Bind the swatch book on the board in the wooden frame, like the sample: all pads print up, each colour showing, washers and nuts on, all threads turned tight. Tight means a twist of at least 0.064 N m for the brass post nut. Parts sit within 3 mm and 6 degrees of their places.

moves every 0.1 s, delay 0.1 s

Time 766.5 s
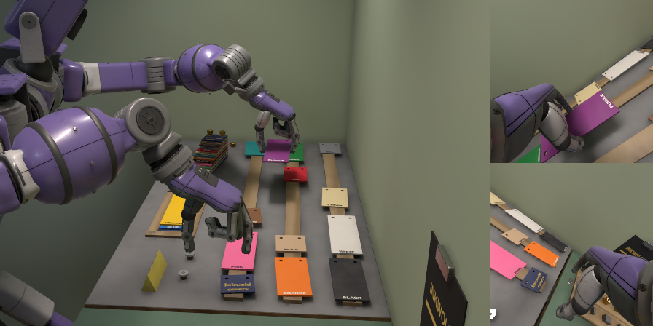C520 R489610450500600500600500493048t515504625i515590626m506544574r490540566e405574406 L516614574503600500401503510034t515487624i515420625m506456565r490459557e440583631

L455500468500502501500e500499500
L455500468t500486499m500499499r500499499e503498498
L455500468e507499493
L454501468e511500487
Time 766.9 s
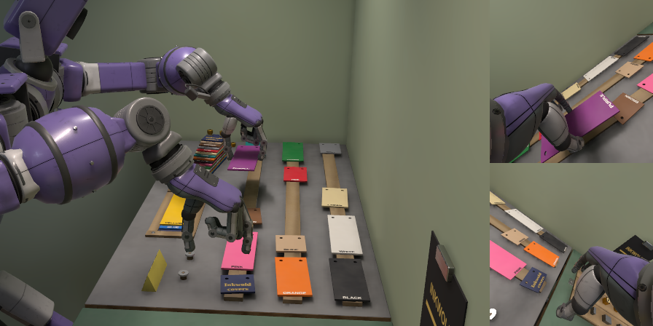C520 R489610450500600500600500493048t515504625i515590626m506544574r490540566e405574406 L497614561503600500401503512034t515487624i515420625m506456563r490458556e440583631

L456499469500501501500e513499485
L456500469e516499480
L461499473500501501500
L469500478500501501500e514493481
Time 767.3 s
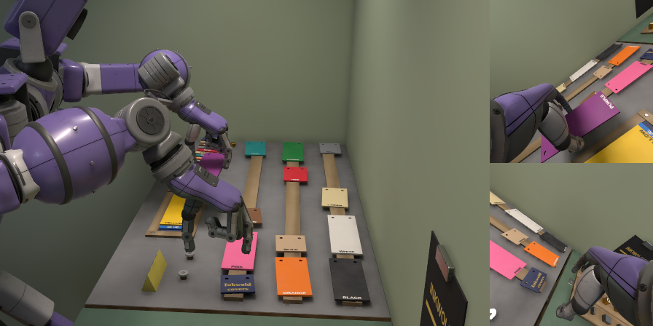C520 R489610450500600500600500493048t515504625i515590626m506544574r490540566e405574406 L478614548502600500401502513035t515488625i515420625m506455563r490457556e445583625

L479500485e510489487
L487500491e506489492
L493500496e503494496
Le501498499
